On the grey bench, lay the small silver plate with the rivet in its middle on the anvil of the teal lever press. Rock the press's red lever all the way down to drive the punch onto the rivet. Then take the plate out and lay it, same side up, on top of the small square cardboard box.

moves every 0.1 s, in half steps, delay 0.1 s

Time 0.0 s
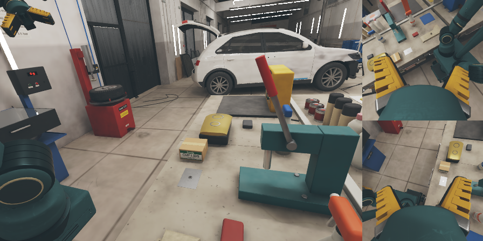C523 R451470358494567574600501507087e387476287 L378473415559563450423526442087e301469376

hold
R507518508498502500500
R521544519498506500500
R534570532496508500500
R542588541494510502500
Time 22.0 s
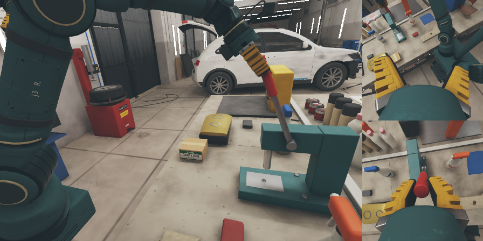C523 R552519369555582482468500405021e457479328 L378473416560563450423526442087e301469376

hold
hold
hold
R496514498498502500500
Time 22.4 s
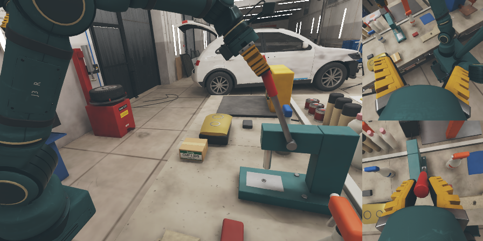C523 R552519369555582482468500405021e457479328 L378473416560563450423526442087e301469376

R482520503498502496500
R459534512497500490500
R441548518495500486500
R426566524493502482500
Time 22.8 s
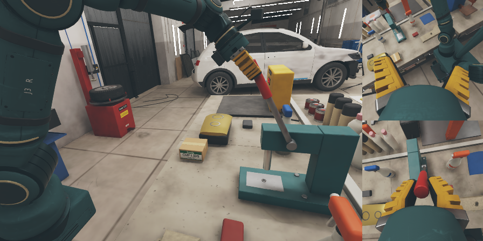C523 R546523371560577481469501405021e453476327 L378473415559563450423526442087e301469376

R424580523491502479500
R429592522491500479500
R437600520491500479500
R447608515491500479500
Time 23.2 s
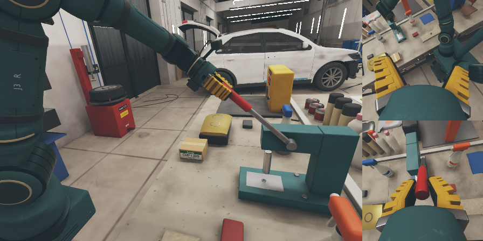C523 R529537376572565476468501405021e447473326 L378473416559563450423526442087e301469376

R457614513491500479500
R471610508493500480500
R482604505493500482500
R494592500493500484500
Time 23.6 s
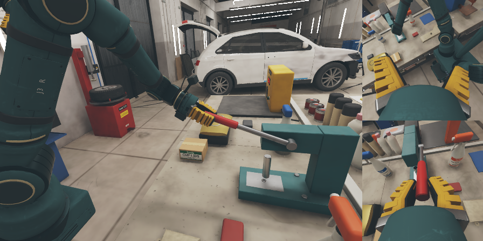C523 R519558380582551473468501405022e455478332 L378473415560563450423526442087e301469376

R502580498495500486500e564552534
R506564496497502490500
R510552495496502494500
R512540495498500494500
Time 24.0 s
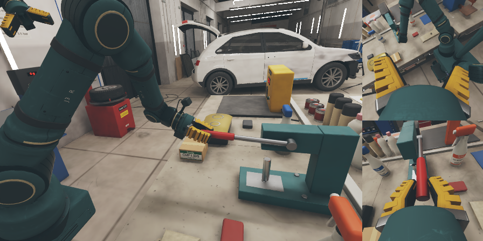C523 R517572380586542471468500405022e467487339 L378473415560563450423526442087e301469376

R514530493498500496500
R514520493498500498500
hold
hold
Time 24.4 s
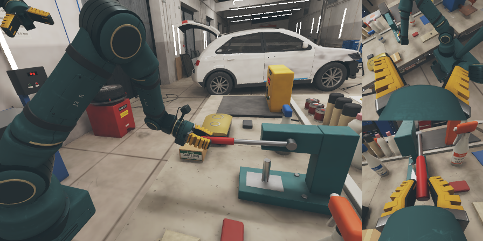C523 R517577380588539471468500405021e471492343 L378473416560563450423526442087e301469376

hold
R514508493
R514512493
R514516493
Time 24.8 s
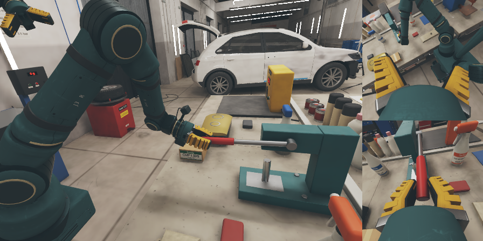C523 R517578380588538471468500405021e471492343 L378473415560563450423526442087e301469376

R514518493
R514522495
R514522495
R512524495
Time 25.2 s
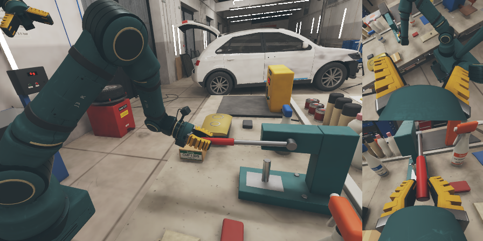C523 R517578380588537471468500405022e472493343 L377473415560563450423527442087e301469376

hold
R512526495
hold
hold
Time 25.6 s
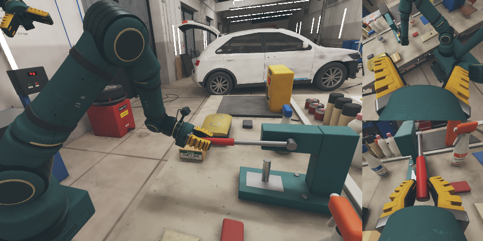C523 R517578380588537471468500405022e473493344 L377473415560563450423527442087e301469376

R516482495503502512500
R525456488505502520500
R533432484505500518500
R537424484505500518500
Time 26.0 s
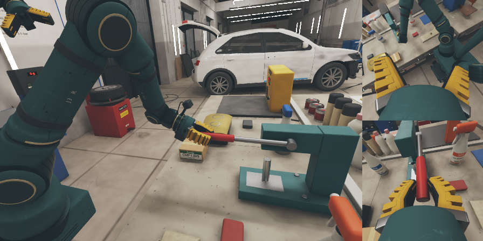C523 R517572380585545471468500405023e468488340 L377473416560563450423526442087e301469376

R545416481507502520500
R551412479509502523500
R562410474509502525500
R572410472508502527500
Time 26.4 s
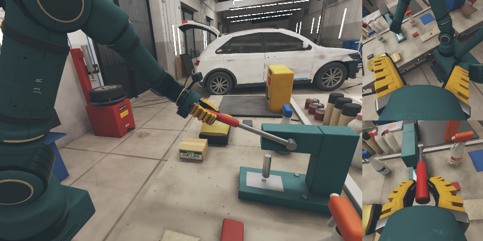C523 R523552379577558474468500405024e454477331 L377473416560563450423526442087e301469376

R580418469508502527500
R586428465509500525500
R592438464509500525500
R592450464507502524500
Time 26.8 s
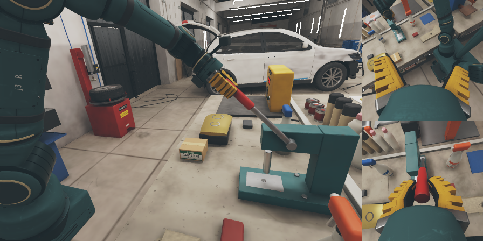C523 R537531374566572478468500405023e448474326 L377473415560563450423527442087e301469376

R586466465507502522500
R576480471505502518526
R558496475503502512500
R541504480501500510500
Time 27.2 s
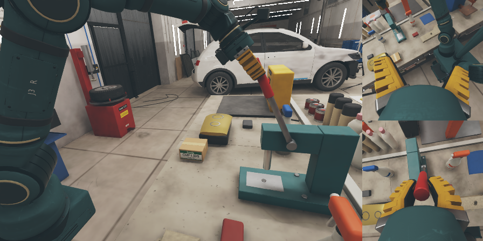C523 R552521369555581481468500405022e456478328 L378473415560563450423526442087e301469376

R525512488
R517512491500502502500
hold
R496498502
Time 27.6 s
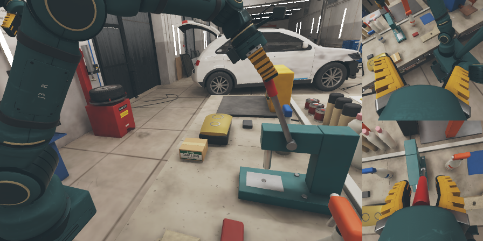C523 R556522367552583481468499405051e460481329 L379473415559563450423526442087e301469376

hold
hold
hold
hold
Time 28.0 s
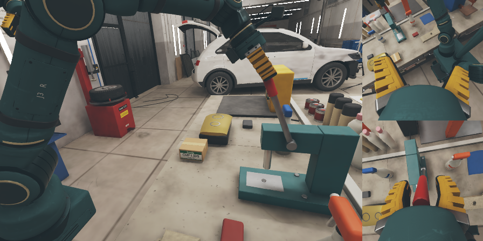C523 R556522367553583481468499405051e460480329 L378473415559563450423526442087e301469376

R467476510500500498500
R439456522500500496500
R418460533498500492500
R415488541496500492500
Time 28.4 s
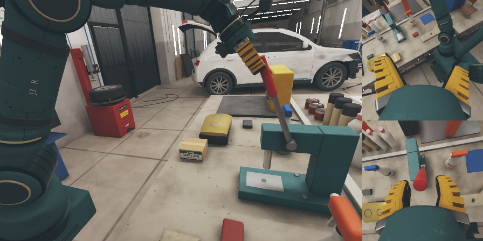C523 R547516370555582481468500405051e455477328 L378473415559563450423526442087e301469376

R431540544496500492500
R451584541497500490500
R472610532497500490500
R486620525497500490500
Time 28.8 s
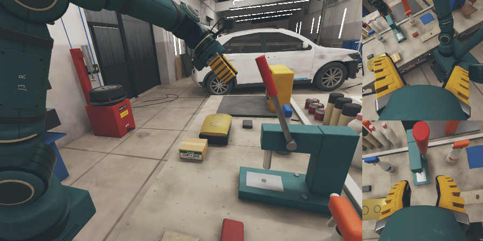C523 R534527379561577479468500405051e448473327 L378473415559563450423526442087e301469376

R501620514497500490500e547526515
R507622508496500492460
R514624505498500494460
R514620507498498492460
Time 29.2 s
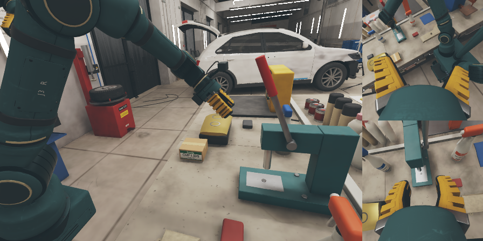C523 R534553381566572477467500406051e457479330 L378473415559563450423526442087e301469376

R514622505498500492500
R514622505498500492500
R516620503496498492461
R520618501496498492500e562574530
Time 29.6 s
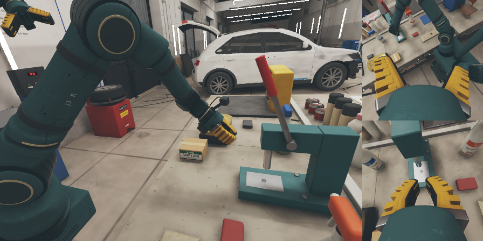C523 R537579382570568476467500405004e470489337 L378473415559563450423526442087e301469376

R534614496498500494500e563582526
R551604487500500494500e557582518
R565590478500500496500
R574574474
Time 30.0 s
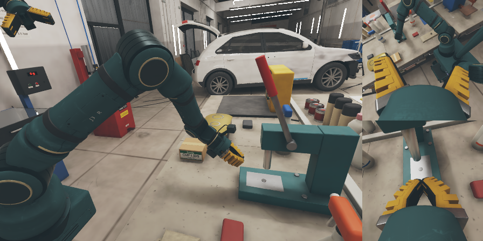C523 R545603381573564475468500405000e483506343 L378473415559563450423526442087e301469376

R566554476498500498500
R549540481
R533534488
R518528493
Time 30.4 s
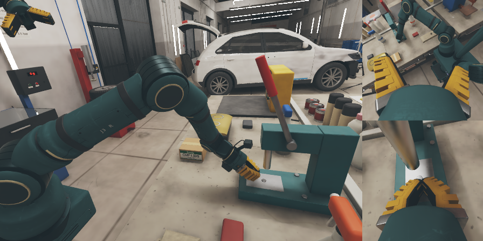C523 R558614377573563474467500406000e490519344 L378473415559563450423526442087e301469376

R506518496
hold
hold
hold
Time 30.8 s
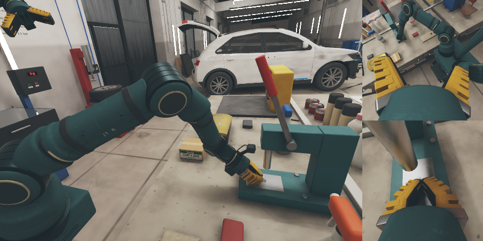C523 R559618376573563475467500405000e491522344 L378473415559563450423526442087e301469376

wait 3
R500502502
hold
R496502502
R488502503
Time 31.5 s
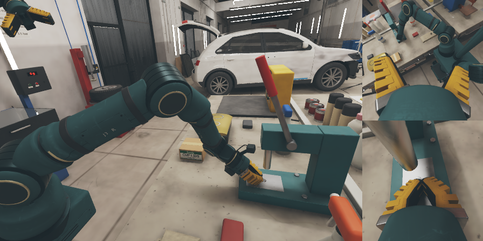C523 R559618376573563475467500405000e491522344 L378473415559563450423526442087e301469376

R477502509
R467502514
R459502516
R455502517
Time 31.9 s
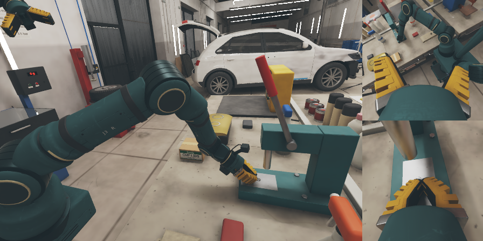C523 R554618378573563475467500405000e490521345 L378473415559563450423526442087e301469376

R461502516
R471502512
R482502507
hold
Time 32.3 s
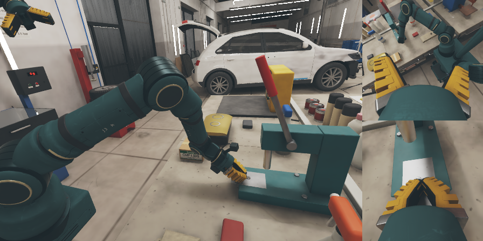C523 R546618381573563475467500405000e489519347 L378473415559563450423526442087e301469376

R498502500
hold
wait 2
R490486505494494502500
R475472512486488503500
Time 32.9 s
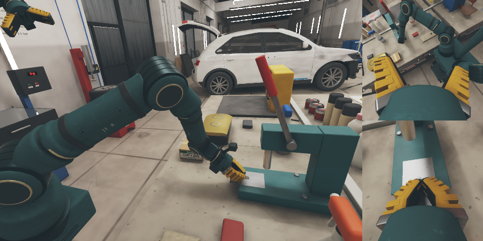C523 R546618381573563475468499405000e489519347 L378473415559563450423526442087e301469376

R456472523472478504500
R444484529458468505500
R452496525451464507500
R469502516447464507500
